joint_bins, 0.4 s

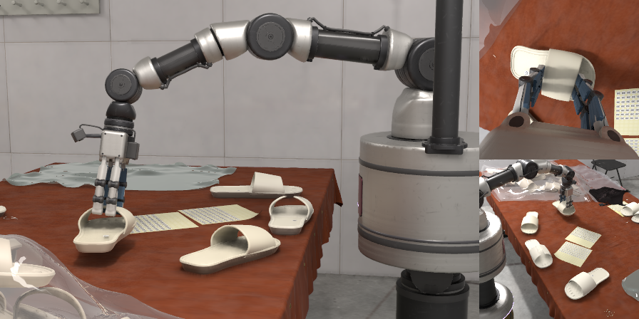R joints -22 74 41 11 57 1, 663 301 104, 7 21 -98, 27 -95 -18, 62. Torso joints 34. Camera -63 1650 428, 30 -94 -15, -95 -30 -1

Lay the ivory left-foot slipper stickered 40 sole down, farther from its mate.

135 141 110 124 130 149 128 128
